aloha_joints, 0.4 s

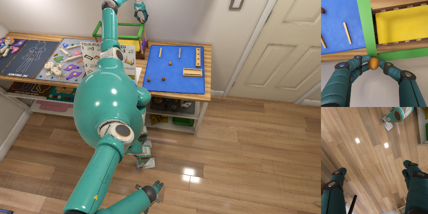R joints 65 134 -113 144 69 -36 -22, 112 -455 64, 1 1 -100, 64 77 1, 126, tips 0 -75 146, 12 74 147, -12 74 147. L joints 35 113 -53 50 -54 84 104, 247 777 248, 0 -1 -100, -87 50 -1, 16, tips 0 17 144, 12 -16 146, -12 -16 146. Torso joints 472. Base. Camera 195 -501 1024, 5 51 -86, 98 -19 -5
[0.611, 1.969, -0.925, 0.873, -0.950, 1.471, 1.809, 0.12, 0.000, 0.017, 0.144, 0.012, -0.016, 0.146, -0.012, -0.016, 0.146, 1.130, 2.342, -1.967, 2.510, 1.211, -0.632, -0.387, 1.00, 0.000, -0.075, 0.146, 0.012, 0.074, 0.147, -0.012, 0.074, 0.147, 0.472, 0.000, 0.000, 0.000]

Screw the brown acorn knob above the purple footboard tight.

[0.619, 1.951, -0.903, 0.847, -0.975, 1.492, 0.943, 0.01, 0.000, -0.004, 0.134, 0.012, 0.001, 0.139, -0.012, 0.002, 0.139, 1.130, 2.341, -1.967, 2.510, 1.211, -0.632, -0.387, 1.00, 0.000, -0.075, 0.146, 0.012, 0.074, 0.147, -0.012, 0.074, 0.147, 0.472, 0.000, 0.000, 0.000]
